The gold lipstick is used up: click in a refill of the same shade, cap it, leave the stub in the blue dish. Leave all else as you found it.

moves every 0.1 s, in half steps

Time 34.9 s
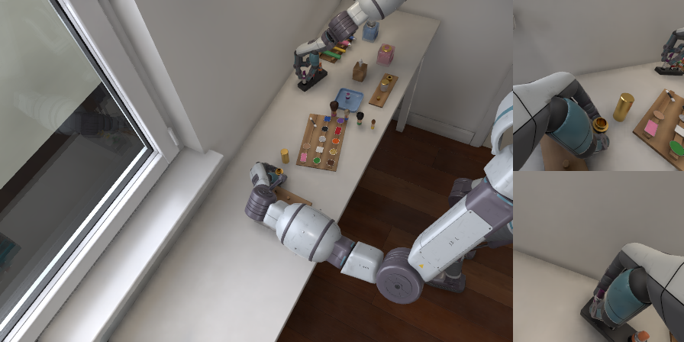C558 R508798540483594472414499550001t521542653i524573655m509555580e639700575 L477810436550575544566500425010t522464653i523422655m509445579e560775328

R489428461500504500500e495464503
R485428440500504500500e482472497
R480440423500504498500e469482492
R474450412500506498500e456490486
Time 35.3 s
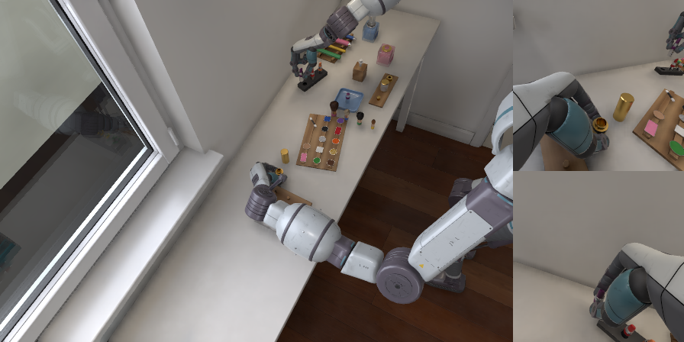C558 R504784527482594472415499553001t521542653i524573655m509555580e636694574 L478810436550575544566500425010t522464653i523422655m509445579e560775328

R476466404t503515496m500501499e447498480
R472470401500504500500e441500477
R474480401500506500500e436504472
R474486399500506500500e433508467
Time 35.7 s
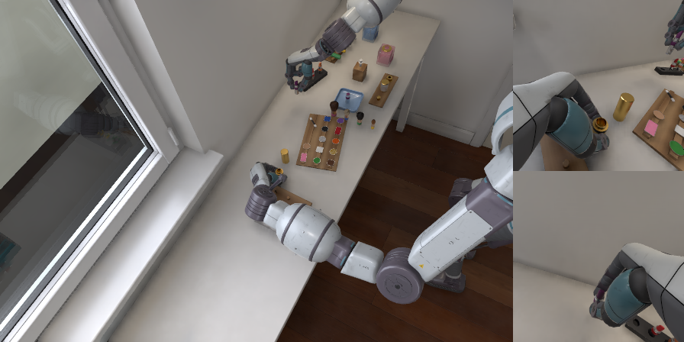C558 R500779509481595473417500556002t521542653i524573655m509556579e624694569 L478810436550575544566500425010t522464653i523422655m509445579e560775328

R470488399500504500500e430508462 Lt499483495i503517495
R473496397500504500500e427512458
R473500397500504500500e425514453
R473502397500504500500e425516447
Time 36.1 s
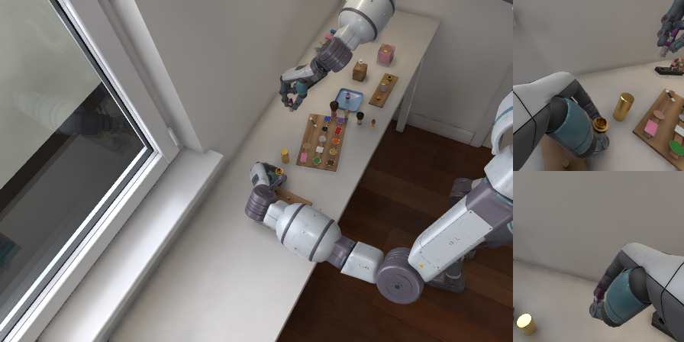C558 R493777484480594474420500559002t521542653i524573655m509556579e608696561 L478810436550575544566500425010t522463653i524422655m509445579e560775328

R473508397500506500500e425518443
R472510399500506500500e428520438
R472518399500506500500e431524434
R472520401e432526430
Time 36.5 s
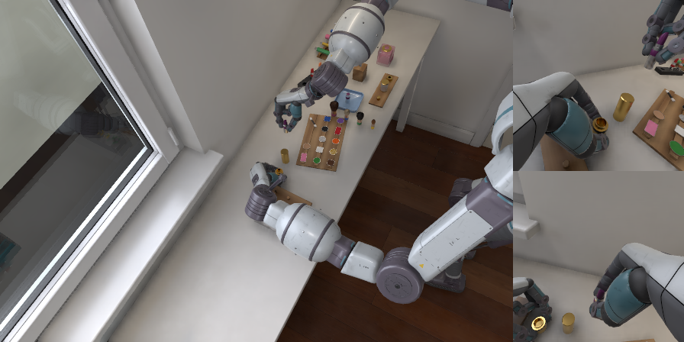C558 R487780462479594475422500563002t521542653i524573655m509556579e593701547 L477810436550575544566500425010t521463653i524422655m509445579e560774328

R476534404500504500500e437534427
R476542410500506500500e443538426
R478550425500506500500e454540430
R485556440500504500500e468542443
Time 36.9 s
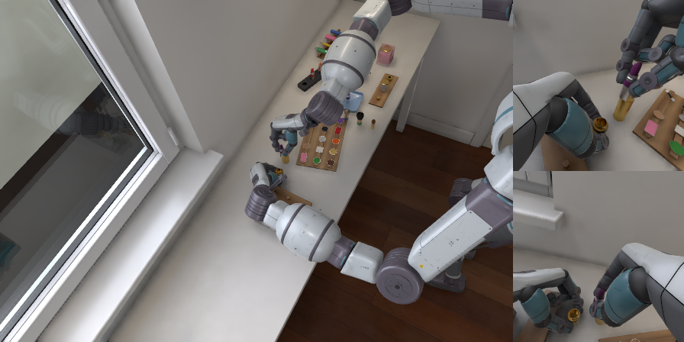C558 R482789444479595475424500566002t521542653i524573655m509556579e581709532 L477810436550575544566500425010t522463653i524422655m509445579e559775328

R491544464e481532462
R496532481500502502500e492522478
R497514493
hold
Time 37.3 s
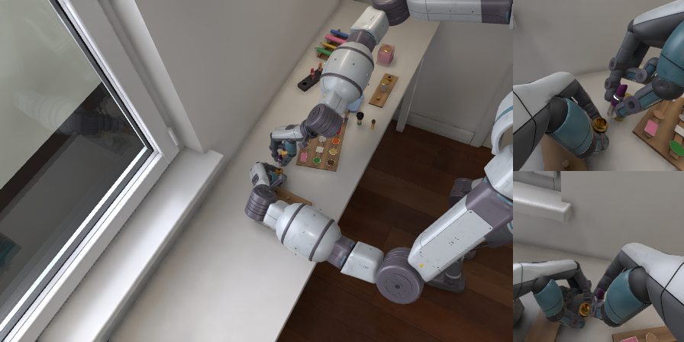C558 R481795440478594475425500566002t521542653i524573655m509556579e578713526 L478810436550575544566500425010t521463653i524422655m509445579e560775328

R500502502t504515495
hold
hold
hold
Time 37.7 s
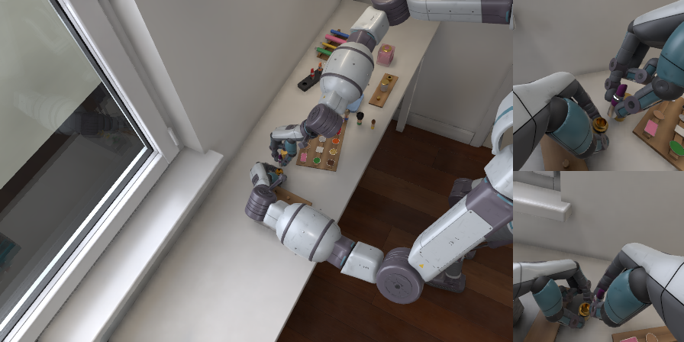C558 R481795441478594475425500566002t522542653i524573655m509556579e578713526 L478810436550575544566500425010t521463653i524422655m509445579e560775328

R496502497
R493504493
R490506486
R487506483
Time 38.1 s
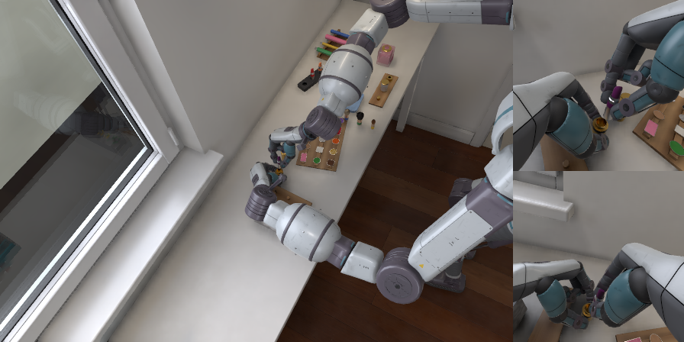C558 R480796439478594475425500566002t522542653i524573655m509556579e577714524 L478810436550575544566500425010t521463653i524422655m509445579e560775328

R488506486502500500500 Lt501483495
R492506490
R497510495
R498512500
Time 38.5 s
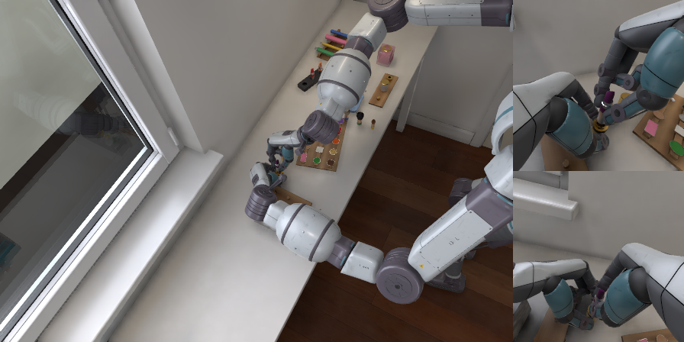C558 R478797437478595476425499566002t522542653i524573655m509556579e576716522 L477810436550575544566500425010t522463653i524422655m509445579e560775328

R500516500e498502498
R500516500
hold
hold
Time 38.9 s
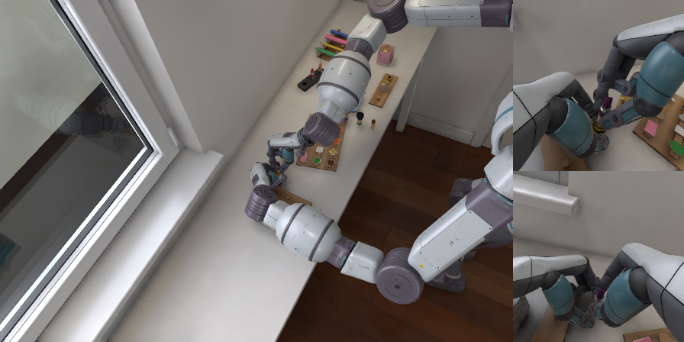C558 R478800437478595476425499566002t522542653i524573655m509556579e576716521 L477810436550575544566500425010t522463653i524422655m509445579e560775328

hold
R500508500t505527489i505473488m500499501
R498514500t507543479i509458477m500499502
R498518500t508548475i511453472m500500501
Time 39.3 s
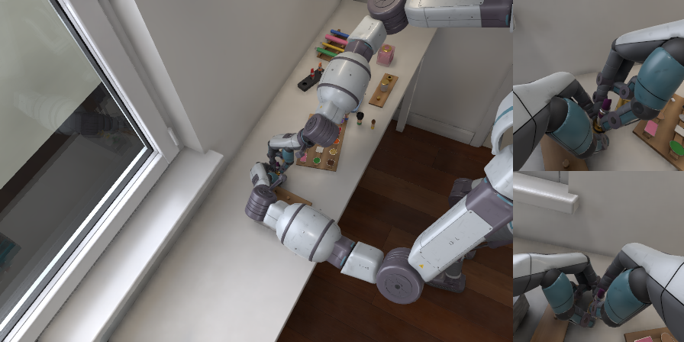C558 R478801437478595476425499566000t522543652i524572654m509555580e576717521 L478810436550575544566500425010t522463653i524422655m509445579e560775328

R500518500t508548474i511453471m500501500
R500520500m500501499
R500522502t508546475i510453472
R500528502t508545476i510454473
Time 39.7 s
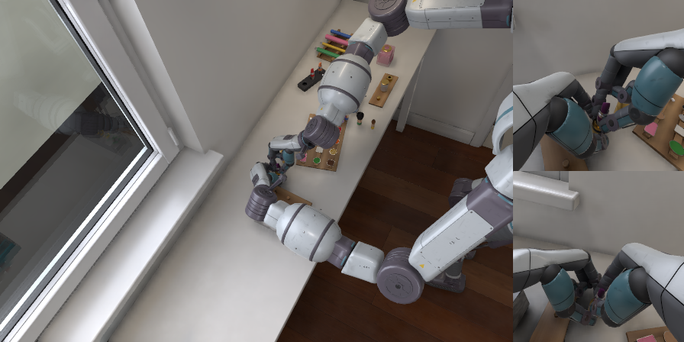C558 R478803437477594476425499566000t522544652i524573654m509556579e576719520 L478810436550575544566500425010t522463653i524421655m509445579e560775328

R498530502500500498500t507544477e499508494
R498532502i509455474
Rt506543478i509456475
hold
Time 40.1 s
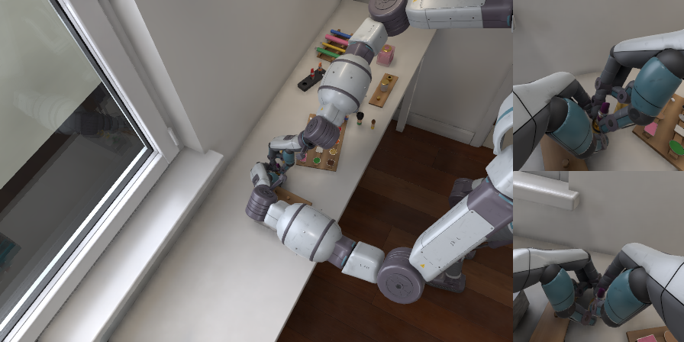C558 R478803437477594476425499566000t522544652i525572654m509556579e576719520 L478810436550575544566500425010t521463653i524421655m509445579e560775328

hold
R498524502t506542479i509457476m500500499
R498518502
R497512504
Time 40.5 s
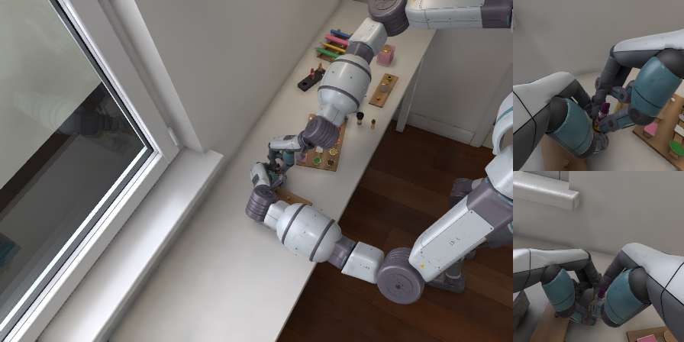C558 R478803437477594476425499566000t522544652i524572654m509556578e576719520 L478810436550575544566500425010t521463653i524421655m509445579e560775328

R499504504t506541479
R500500502
R498496502t506541480i509458477
R500494502
